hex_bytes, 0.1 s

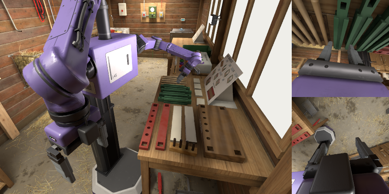R -144 310 232, 0 100 0, -48 0 -88, 94. L 254 539 1117, -49 86 11, -26 -2 -96, 50. Base. Camera 638, -1 53 85, 100 2 0

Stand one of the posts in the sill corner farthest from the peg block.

8008008008008008000007FC7FD7FD800800800768800800800
